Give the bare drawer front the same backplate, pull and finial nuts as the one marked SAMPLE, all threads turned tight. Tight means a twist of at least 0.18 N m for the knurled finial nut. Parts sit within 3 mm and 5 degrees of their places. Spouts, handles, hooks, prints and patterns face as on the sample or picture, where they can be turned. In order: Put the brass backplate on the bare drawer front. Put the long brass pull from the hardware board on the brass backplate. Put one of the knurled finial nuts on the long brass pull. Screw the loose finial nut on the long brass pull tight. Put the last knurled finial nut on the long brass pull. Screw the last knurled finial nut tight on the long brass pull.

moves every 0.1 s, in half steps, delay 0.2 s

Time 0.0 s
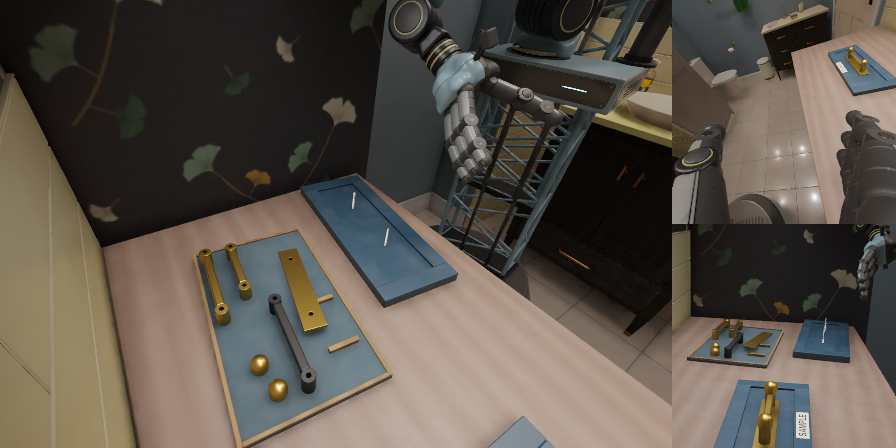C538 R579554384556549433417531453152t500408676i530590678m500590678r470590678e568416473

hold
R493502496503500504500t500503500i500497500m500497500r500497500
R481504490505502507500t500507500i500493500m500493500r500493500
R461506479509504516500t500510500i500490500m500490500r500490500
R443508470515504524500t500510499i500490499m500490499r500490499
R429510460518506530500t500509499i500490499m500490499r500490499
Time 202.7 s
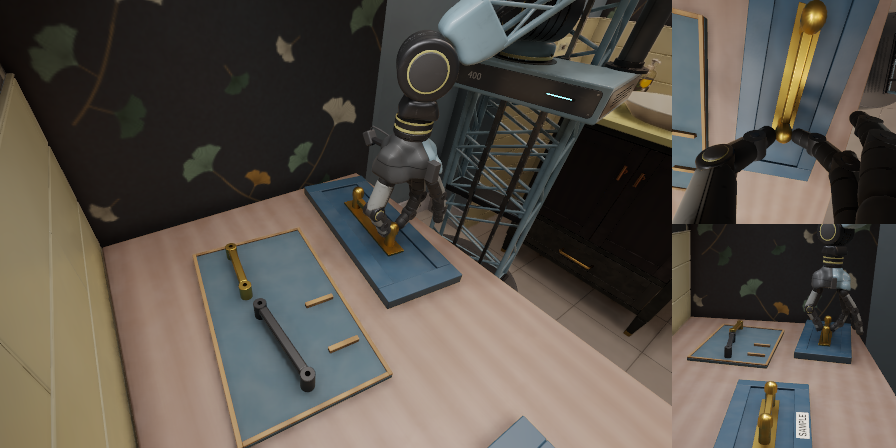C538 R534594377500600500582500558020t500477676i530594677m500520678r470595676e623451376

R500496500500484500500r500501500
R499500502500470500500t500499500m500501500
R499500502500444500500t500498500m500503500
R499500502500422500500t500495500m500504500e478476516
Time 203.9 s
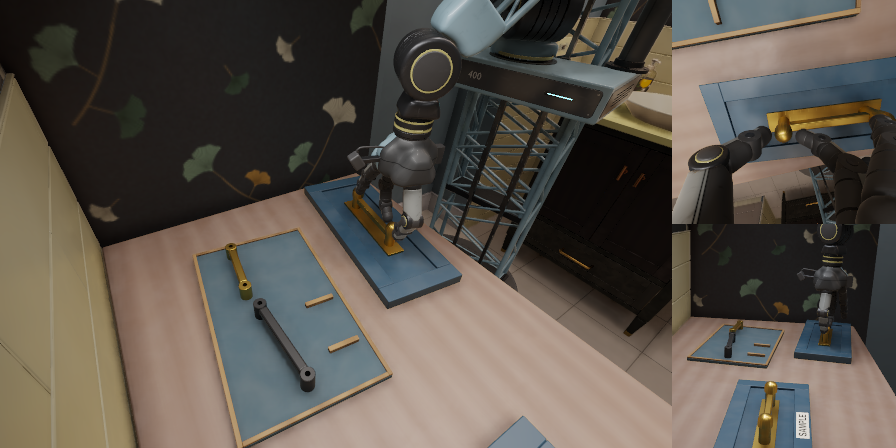C538 R534594377500600500459500591032t500471675i530618662m500526678r470621660e610438386

R498498499500400500500i500502498
R497500501501398498500r500501499e456476531
R500500500501394498500i500502498
R501500498498392499500i500503497e457476534
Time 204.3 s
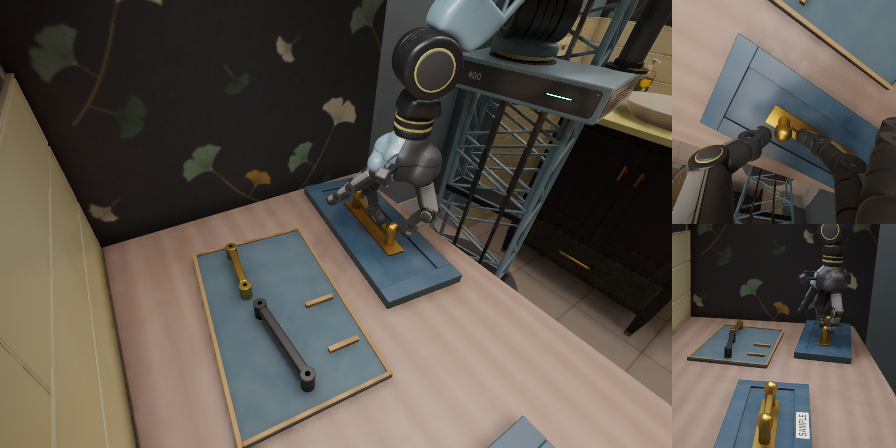C538 R533594377500600500409500542032t500471675i530622659m500526678r470624657e601432393

R500498500498390499500
R500500500500388500500
R501500498500388500500
R502500501500388500500
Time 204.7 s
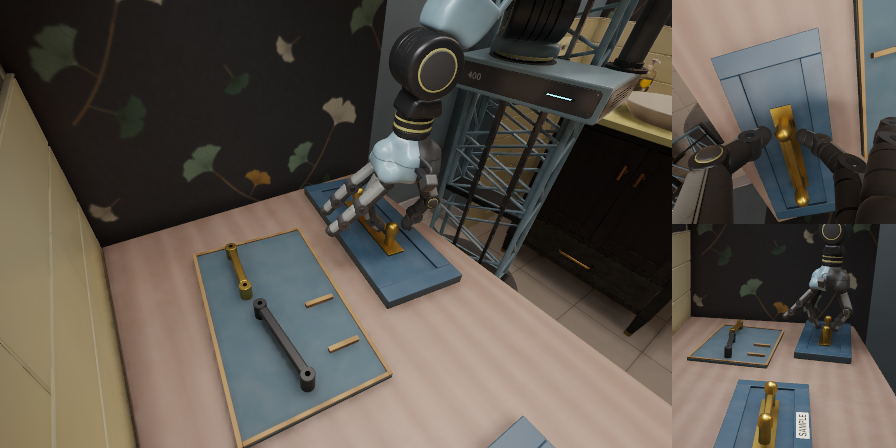C538 R533594376500600500406500466032t500471675i530622659m500526678r470624657e592428400

R501498503500386500500
R502498501501386498500
R500500500501388498500
R500500500500388500500e458492532
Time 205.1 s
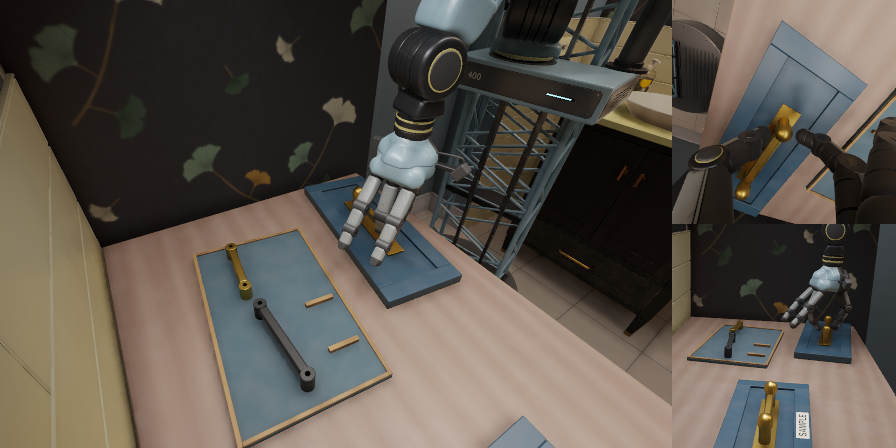C538 R534594376499600500450500413032t500471675i530622659m500526678r470624657e585425406

R502500501498388499500
R502498501498396499500
R499500502500436500500
R499500502500476500500
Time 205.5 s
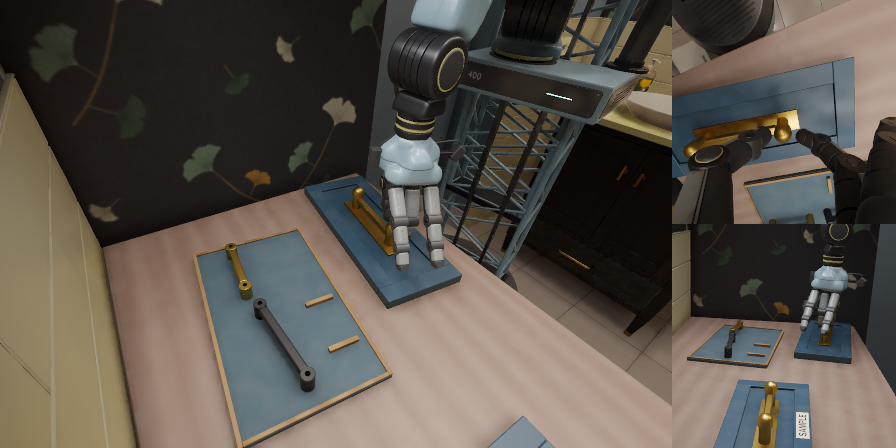C538 R534594376500600500535500406032t500471675i530622659m500526678r470624657e574423415

hold
hold
hold
hold
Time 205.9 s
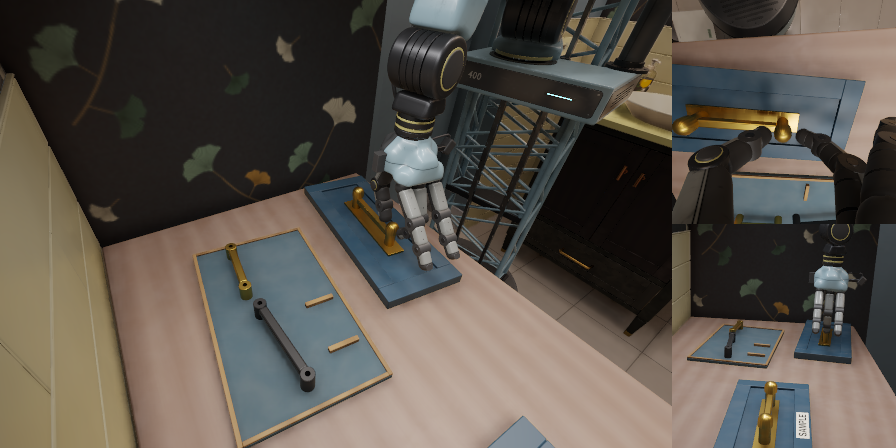C538 R534594377500600500545500411032t500471675i530622659m500526678r470624657e572423416

R499500497i500503497m500499500
R498500499500502500500t500504500m500496500
hold
R500500500500506500500i500503497m500496500
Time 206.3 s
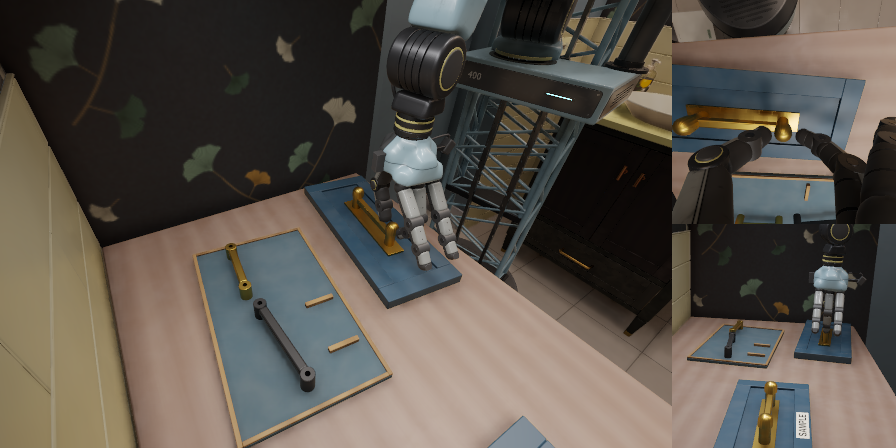C538 R534594376500600500545500411030t500472675i530622660m500525678r470624657e572423416

R500500500500516500500t500503500m500496500
R500500500500532500500t500503500m500496500
R500500500500562500500t500503500m500496500e528504477
R500502500500590500500t500503500m500499500
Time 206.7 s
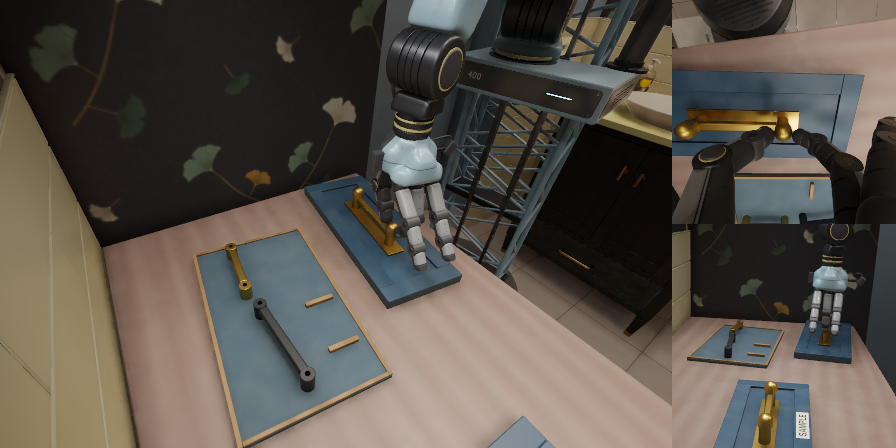C538 R534594376500600500534500406021t500476675i530621660m500520678r470624657e573423415

R500504500500604500500t500504499i500503497m500492497r500499501
R497504501500608500500t500514494i500500499m500476489r500494505
R498504499500608500500t500524489i500497503m500462480r500493506
R500504500500608500500t500526488i500494504m500460478r500492506
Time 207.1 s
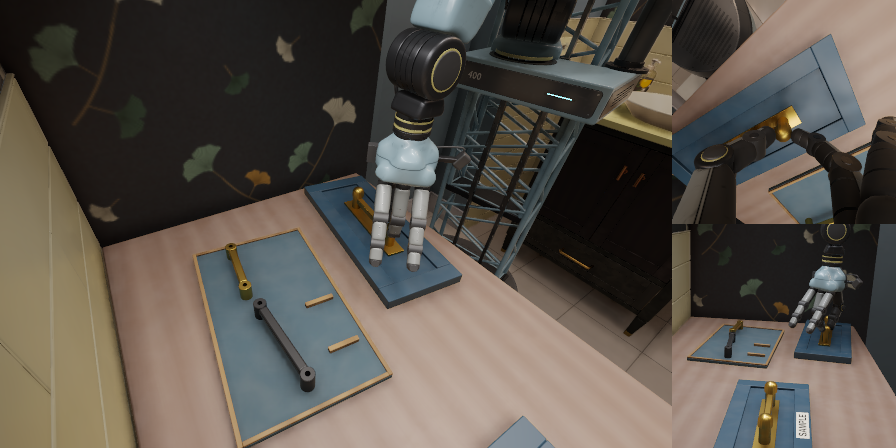C538 R533594376500600500467500406017t500478675i530619662m500518677r470623659e581424408

R500506500500608500500t500523490i500494504m500465482r500492506e548518457
R501510503502608501500t500517493i500494504m500474487r500492506
R501510503503606499500t500512496i500492505m500479490r500492505
R501510503500606500500t500508497i500494504m500484493r500492505
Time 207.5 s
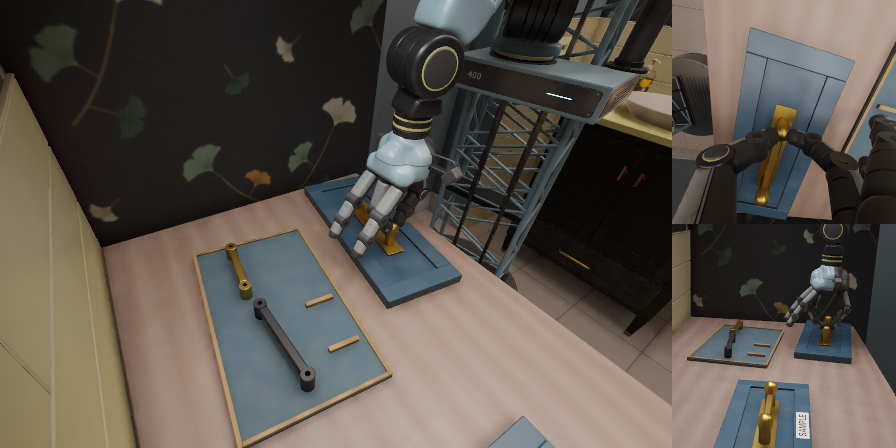C538 R533594376500600500411500455009t500481673i530612667m500513675r470613666e590427401

R502510501500608500500t500505499i500497502m500489496r500496503
R502510501500608500500t500501500i500501499m500495499r500501500e547532459
R502510501502606501500t500499501i500505496m500499500r500505497
R502510501502604501500i500507495m500498500r500507495
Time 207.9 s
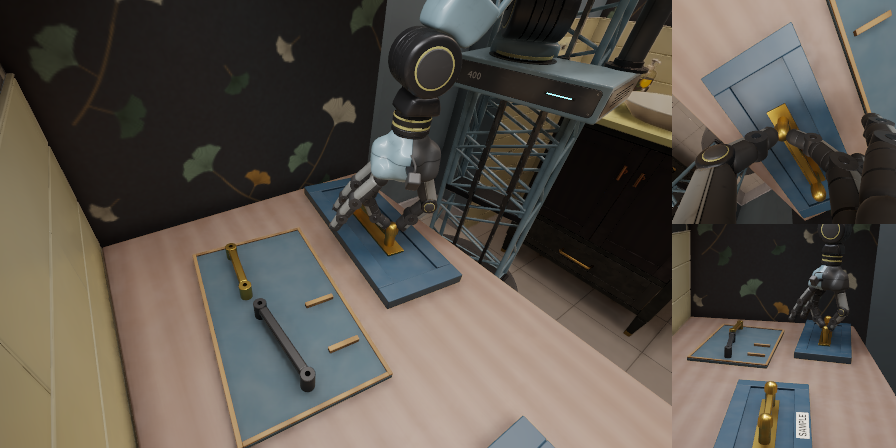C538 R533594377500600499402500519010t500481674i530607671m500513675r470607670e597430396

R503510499500600500500i500507495r500507495
R500510500500598500500i500505497
R502510501500598500500i500504498r500503498e539538464
R503510499501598498500
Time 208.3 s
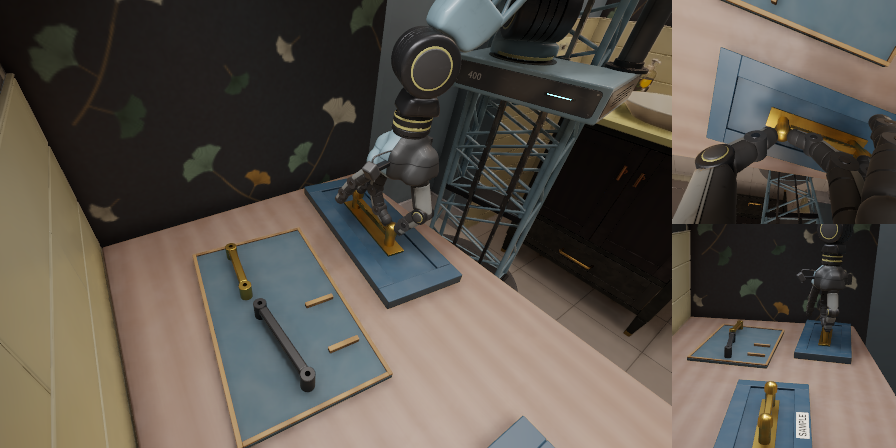C538 R533593377500600499446500584012t500479674i530614665m500514676r470615665e608436388

R504510500501598498500
R507510499501596498500t500502500i500503497r500501499
R509510500500584500500e532534474
R508512498500548500500
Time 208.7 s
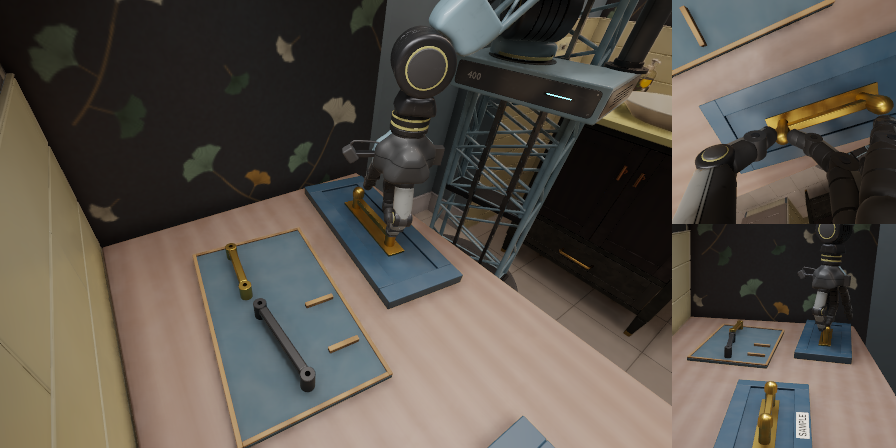C538 R532593377500600500512500599012t500479675i530617663m500514675r470616664e615443382

Ri500504497m500497500
Rm500498501
hold
R506510497500500500500
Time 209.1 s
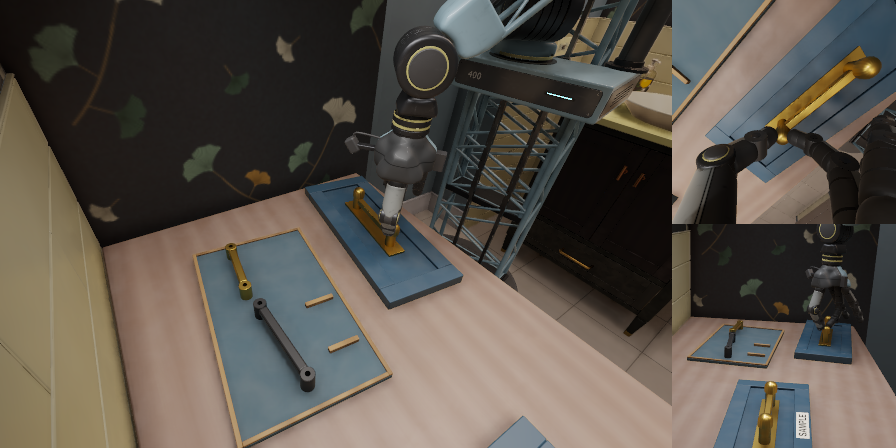C538 R533593377499600500534500594011t500479675i530617664m500514675r470617663e618446380

Rt500499500i500501499m500500501r500501499
Rt500495500i500503497m500507502r500504497
R504510497499498497500t500491501i500505496m500512502r500507494
Rt500491501i500505496m500514503r500506495
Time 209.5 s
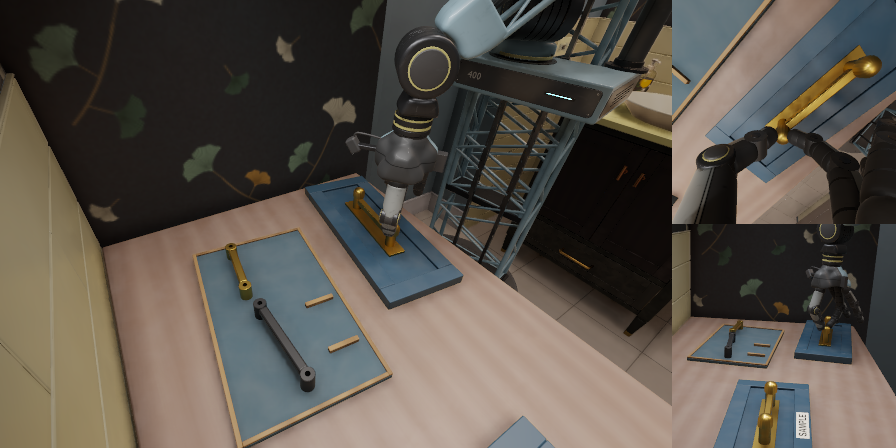C538 R533594377499600500534500594013t500479675i530619662m500515675r470618662e619446380

R504504500t500492501i500505496m500512502
R507498499t500496501m500505501
R508498498m500501500r500501499
hold
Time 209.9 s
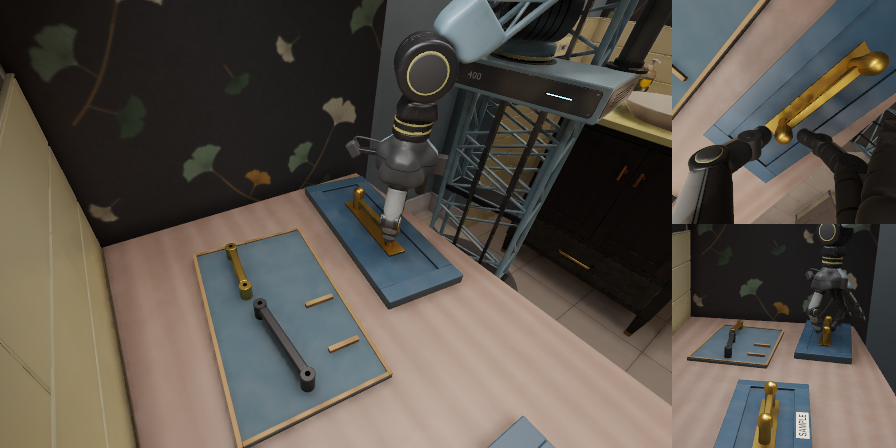C538 R534594376500600500533500594037t500469676i530624658m500530678r470624657e618446380

hold
Rm500499500
hold
Rt500502500m500498500
Rt500504499i500499501m500495499r500499501
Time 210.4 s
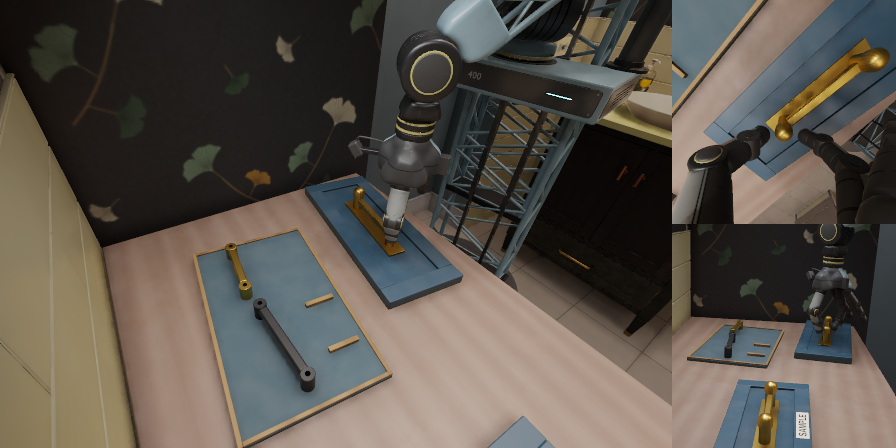C538 R535595376500600500533500594036t500469676i530625657m500528678r470625657e619446380

Rt500501500i500500499m500499500r500501500
R500500500500498500500t500501500i500500499
R500500500500492500500i500501499
R499500502500482500500r500499501
R499500502500464500500
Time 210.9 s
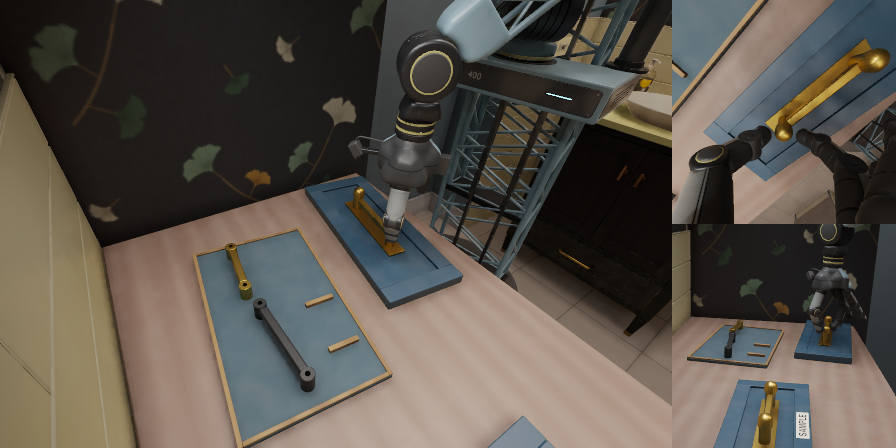C538 R535595376500600500531500595033t500471676i530624657m500527678r470625657e618445380

R500500500500438500500
R500500500500416500500e474476520
R500500500500406500500
R500500500500404500500
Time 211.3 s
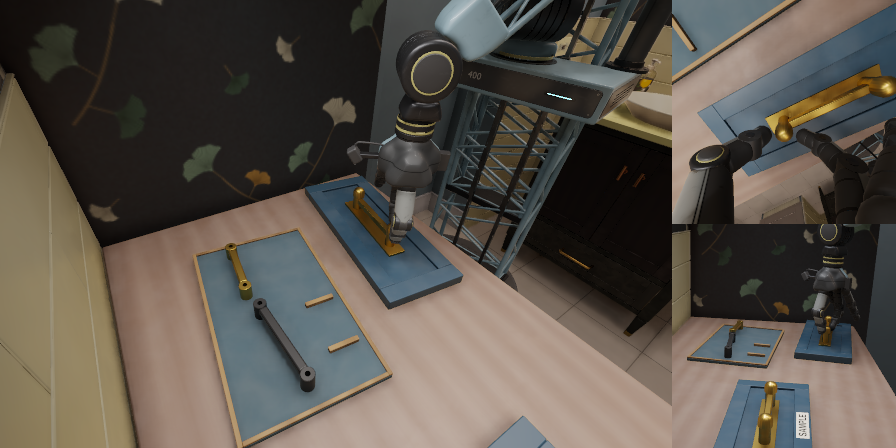C538 R535595376500600500492500600033t500471676i530625656m500527678r470624657e614442383

R500498500500404500500
R499500502500402500500e463472528
R500500500500400500500
R500500500500398500500
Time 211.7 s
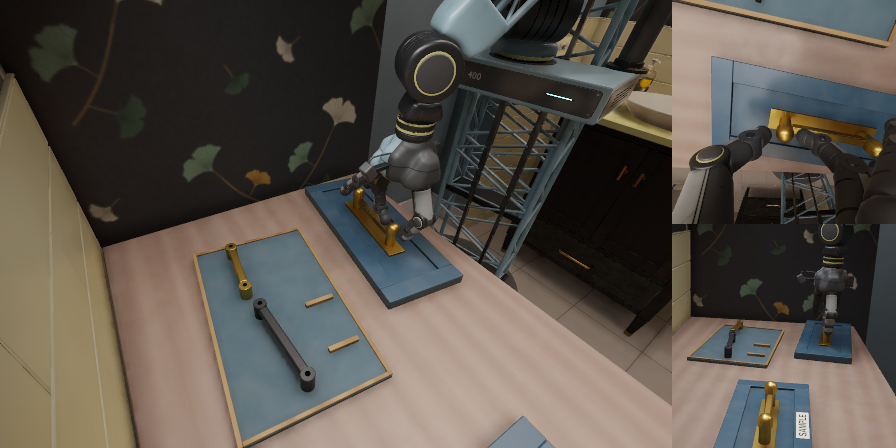C538 R534595376500600500431500572033t500471676i530625657m500527678r470624657e607436389

R498498499500394500500e455474533
R500500500500392500500
R501500498499392497500
R501500498499392497500
